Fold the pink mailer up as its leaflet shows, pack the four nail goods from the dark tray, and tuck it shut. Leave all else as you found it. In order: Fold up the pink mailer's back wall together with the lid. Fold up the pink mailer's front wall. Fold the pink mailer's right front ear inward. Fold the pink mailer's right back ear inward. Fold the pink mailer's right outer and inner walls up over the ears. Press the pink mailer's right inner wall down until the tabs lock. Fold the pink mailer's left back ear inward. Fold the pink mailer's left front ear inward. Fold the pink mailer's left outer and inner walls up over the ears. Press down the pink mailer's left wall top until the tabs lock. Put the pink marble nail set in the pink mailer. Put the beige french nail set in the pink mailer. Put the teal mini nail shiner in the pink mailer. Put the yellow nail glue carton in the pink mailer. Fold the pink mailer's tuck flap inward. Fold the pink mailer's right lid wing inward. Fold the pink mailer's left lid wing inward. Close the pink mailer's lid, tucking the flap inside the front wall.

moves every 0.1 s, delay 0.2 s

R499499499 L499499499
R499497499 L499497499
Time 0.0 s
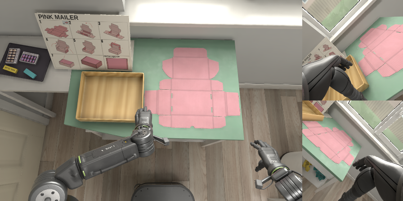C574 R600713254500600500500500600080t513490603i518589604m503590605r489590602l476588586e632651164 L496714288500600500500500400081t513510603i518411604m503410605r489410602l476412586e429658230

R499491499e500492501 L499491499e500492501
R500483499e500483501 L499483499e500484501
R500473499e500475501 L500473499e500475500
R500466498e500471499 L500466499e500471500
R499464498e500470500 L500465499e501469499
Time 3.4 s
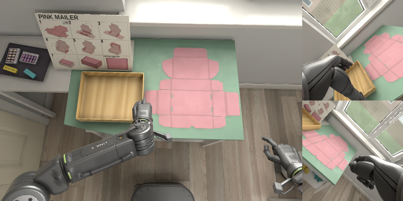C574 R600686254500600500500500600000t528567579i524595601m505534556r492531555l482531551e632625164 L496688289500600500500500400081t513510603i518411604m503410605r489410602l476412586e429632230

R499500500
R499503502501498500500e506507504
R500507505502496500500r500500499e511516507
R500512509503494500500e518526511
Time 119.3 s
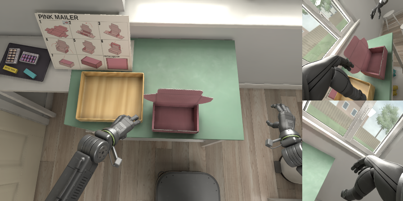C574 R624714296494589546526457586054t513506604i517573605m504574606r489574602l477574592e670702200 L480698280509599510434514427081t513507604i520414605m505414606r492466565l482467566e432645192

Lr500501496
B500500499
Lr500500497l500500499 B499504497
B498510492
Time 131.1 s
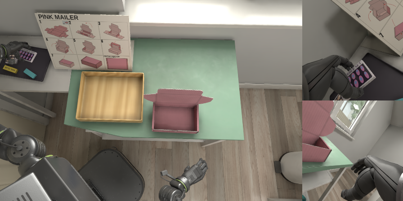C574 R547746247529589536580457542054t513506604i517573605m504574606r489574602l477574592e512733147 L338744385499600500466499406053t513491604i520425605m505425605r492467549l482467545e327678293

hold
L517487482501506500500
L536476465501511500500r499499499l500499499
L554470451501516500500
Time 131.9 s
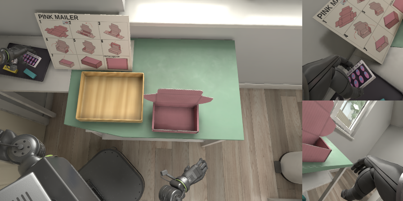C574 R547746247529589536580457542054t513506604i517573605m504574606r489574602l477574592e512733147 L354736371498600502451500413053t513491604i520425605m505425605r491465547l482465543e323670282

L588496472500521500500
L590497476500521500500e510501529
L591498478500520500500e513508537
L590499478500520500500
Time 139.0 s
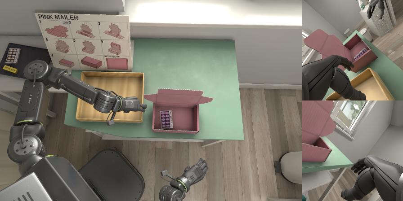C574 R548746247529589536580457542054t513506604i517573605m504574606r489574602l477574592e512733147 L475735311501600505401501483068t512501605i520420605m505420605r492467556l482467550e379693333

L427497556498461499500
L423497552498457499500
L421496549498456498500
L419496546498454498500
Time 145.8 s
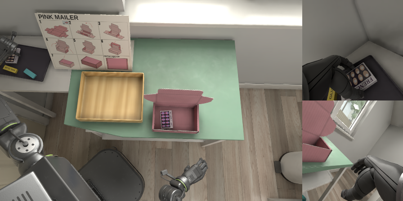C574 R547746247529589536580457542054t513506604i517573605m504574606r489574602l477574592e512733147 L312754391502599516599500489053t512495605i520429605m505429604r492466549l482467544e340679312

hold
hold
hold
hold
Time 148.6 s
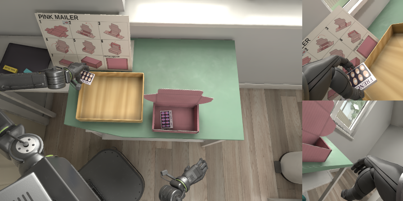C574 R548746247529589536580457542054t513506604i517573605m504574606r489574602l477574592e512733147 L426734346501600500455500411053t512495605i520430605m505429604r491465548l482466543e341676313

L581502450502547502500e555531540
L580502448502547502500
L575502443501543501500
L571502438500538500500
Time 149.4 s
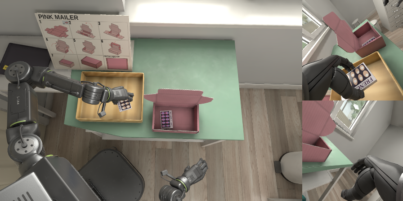C574 R548746247529589536580457542054t513506604i517573605m504574606r489574602l477574592e512733147 L472735312499600502403499477053t512495605i519429605m505429605r491464547l482465543e379695333

L585503473498520499500
L590502485499514499500
L592503492
L592505495500505499500
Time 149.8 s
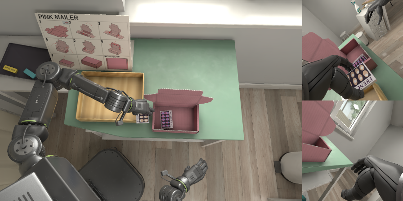C574 R548746247529589536580457542054t513506604i517573605m504574606r489574602l477574592e512733147 L497737302499600500400499500053t512495605i519429605m505429605r491464547l482465543e406699333

L591510497e581501470
L588519498
L572538499
L552554499
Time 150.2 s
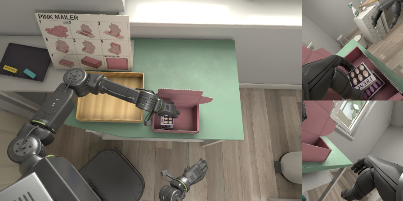C574 R548746247529589536580457542054t513506604i517573605m504574606r489574602l477574592e512733147 L525739300498600499400498505053t512495605i519429605m505429605r491464547l482465543e431700325

L529555499
L513545499
L504529500
L500519500
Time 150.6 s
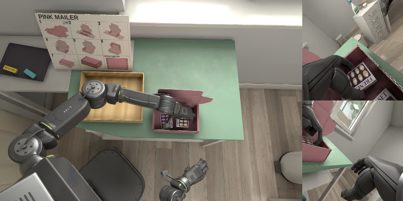C574 R548746247529589536580457542054t513506604i517573605m504574606r489574602l477574592e512733147 L539755300499600499400499505053t512495605i519429605m505429605r491464547l482465543e442706315

Lt500478498m500511498
hold
hold
Lt500483499i500508500m500508499
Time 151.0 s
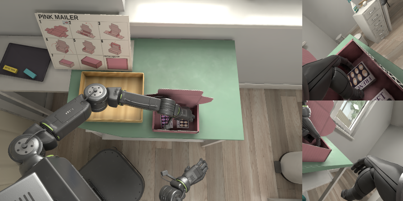C574 R548746247529589536580457542054t513506604i517573605m504574606r489574602l477574592e512733147 L539759300500600500400500505053t512495605i519430605m505429605r491464547l482465543e442709314

Lt500494500i500503500m500503500
Lt500501500i500499500m500499500
Lt500501500i500499500m500498500
Lt500501500i500498500m500497500
Lt500501500i500497500m500497500
Lt500505500i500492500m500492500r500501501l500500501
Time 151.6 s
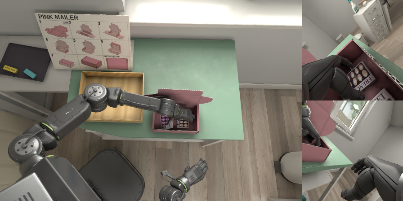C574 R548746247529589536580457542054t513506604i517573605m504574606r489574602l477574592e512733147 L539759300500600500400500505058t512498604i519427605m505428605r491464547l482465543e442709314

Lt501506500i500489500m500489500r500502503
Lt501504500i500490499m500488500r500501505l500501503
Lt501501500i501496500m500490501r500501504l501503504
Lt500499500i501501500l501502505
Lm500496500r500500502
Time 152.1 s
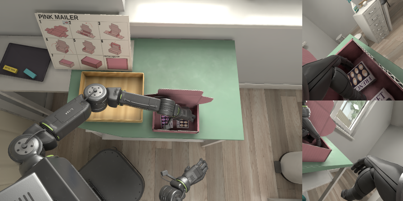C574 R548746247529589536580457542054t513506604i517573605m504574606r489574602l477574592e512733147 L539759300500600500400500505074t512503604i519416605m505417605r492466551l482467545e442709314

Li500502500r500500502
Lm500498500l500500501
Lm500500501r500500502l500500501
Lm500501500
Lm500502500
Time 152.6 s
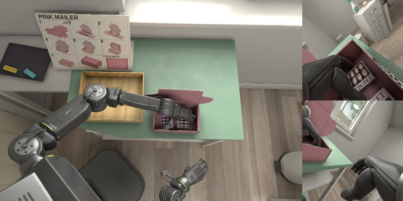C574 R548746247529589536580457542054t513506604i517573605m504574606r489574602l477574592e512733147 L539759300500600500400500505073t512502605i520419605m505415605r492466555l482468550e442709314

L497497500t500497500i500504500r500500501
L489476500t500492500i500509500m500508500
L478452500t500489500i500511500m500513500e483478522
L459439499501500500500t500496500i500506500m500512500e468474532
L441442498502500500500t500496500i500504500m500505500e456474536
L426457498503500500500t500499500i500501500
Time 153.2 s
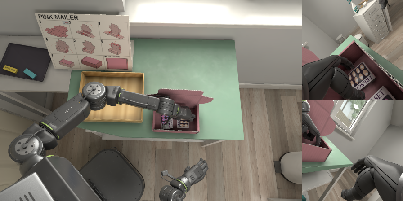C574 R548746247529589536580457542054t513506604i517573605m504574606r489574602l477574592e512733147 L536752300500600500400500505054t513494605i520429605m505425605r492466556l482468550e438704319

L417471499503499501500t500493500i500504500m500502500r500500499
L411483501503499501500t500499500i500501500r501500500
L409489502503499501500t500495500i500503500m500504500r500500499
L409492506503498501500t500501500i500499500m500501500r500500501
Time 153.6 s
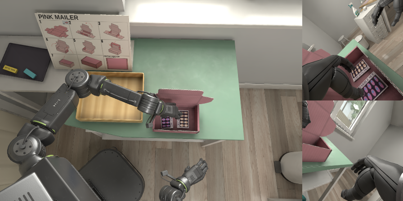C574 R548746247529589536580457542054t513506604i517573605m504574606r489574602l477574592e512733146 L515738300501600504400501504047t513490605i520432605m505429605r492466555l482468550e418700330

L411493512502496502500
L417494527501494502500i500498500
L424495543500492502500
L430496555499492501500t500501500
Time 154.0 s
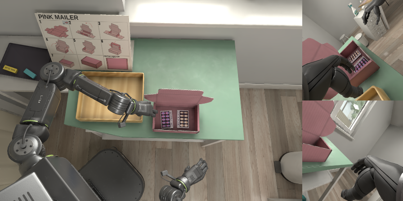C574 R548746247529589536580457542054t513506604i517573605m504574606r489574602l477574592e512733147 L487736303501600507400501501046t513490605i520431605m505431605r492466556l482468550e392697334

L433497561499491501500
L431497560499490501500
L428497556499488501500
L425496551499487501500
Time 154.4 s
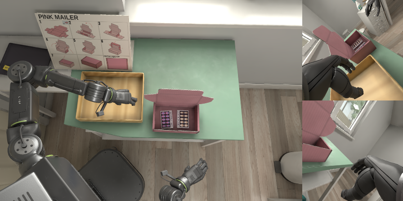C574 R548746247529589536580457542054t513506604i517573605m504574606r489574602l477574592e512733147 L466735320500600506400501493047t512490605i520431605m505431605r492466556l482468550e366690329

L423496548499486500500
L422496545499485500500e446470456
L421497543499485500500
L419498540499485500500
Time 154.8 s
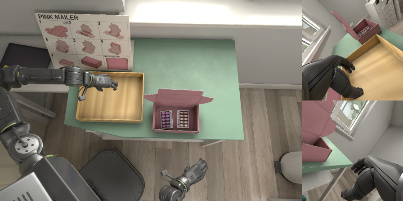C574 R548746247529589536580457542054t513506604i517573605m504574606r489574602l477574592e512733147 L443734336499600505402500479047t512491605i520431605m505431605r492466556l482468550e345679317

L417499537499485500500
L416499533499485500500e470480455
L415499531500485500500e474486457
L414499528500485500500e479492461
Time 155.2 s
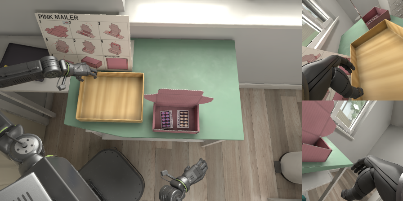C574 R548746247529589536580457542054t513506604i517573605m504574606r489574602l477574592e512733147 L419734350499600503407500464047t512491605i520431605m505431605r492466556l482468550e333672303

L414499526500485500500e482496464
L413500524499485500500e485499468
L412501521499485500500e487503471
L411501517499485500500e489506474
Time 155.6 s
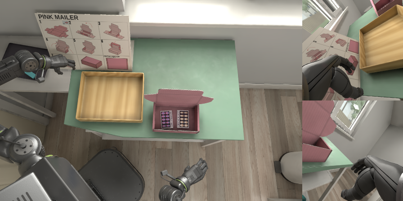C574 R548746247529589536580457542054t513506604i517573605m504574606r489574602l477574592e512733147 L392734359499600503414501449047t512491605i520431605m505431605r492466556l482468550e327670291

L411503512500484500500e489510473
L411508507501482499500e490513474
L413515504502480497500e491516474
L420530502503479496500
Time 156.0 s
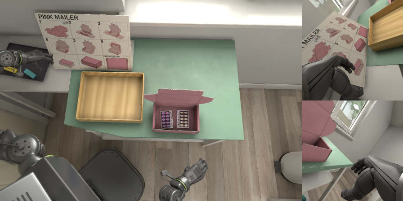C574 R547746247529589536580457542054t513506604i517573605m504574606r489574602l477574592e512733147 L365734365500600502423501436047t512491605i520431605m505431605r492466556l482468550e323673282

L431541500503479496500
L453536499503484498500
L474523499502490499500
hold
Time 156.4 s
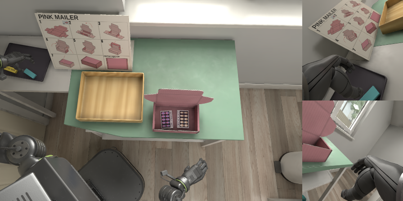C574 R547746247529589536580457542054t513506604i517573605m504574606r489574602l477574592e512733147 L341743367504600504439506421047t512491605i520431605m505431605r492466556l482468550e321680277

hold
hold
hold
L500516499497500503500t500497500i500503500m500503500
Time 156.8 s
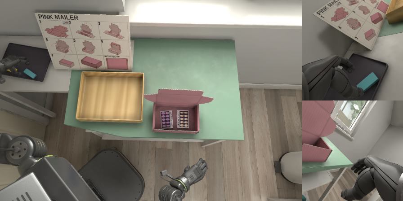C574 R547746247529589536580457542054t513506604i517573605m504574606r489574602l477574592e512733147 L336747367504600506444507417047t512491605i520431605m505431605r492466556l482468550e321681276

L500531499494500504500t500495500i500505500m500505500
L500537499494500504500i500505500
L501531500t500496500i500505500m500505500
L500519499t500496500i500505500m500505500
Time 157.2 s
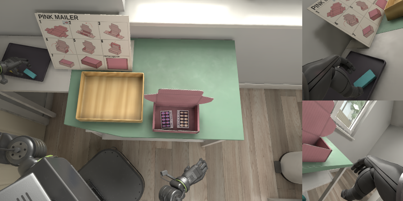C574 R547746247529589536580457542054t513506604i517573605m504574606r489574602l477574592e512733147 L336754366501600502444502417040t513487605i520435605m505435605r492466556l482468550e322683280

Lt500496500i500505500m500505500
L500503499t500496500i500505500m500505500
Lt500495500i500505500m500505500
Lt500495500i500505500m500505500
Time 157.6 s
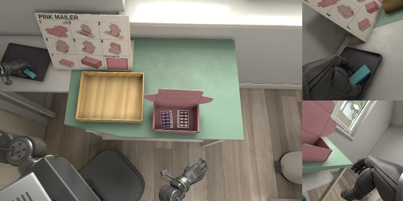C574 R547746247529589536580457542054t513506604i517573605m504574606r489574602l477574592e512733147 L336759366500600500444500417030t512483605i520441605m505441605r492466556l482468550e322684281

Lt500494500i500505500m500505500
Lt500493499i500505500m500505500
L500500500500500500500t500498499i500501500m500505500
L500495500t501492498i499502499m500502499r500500499
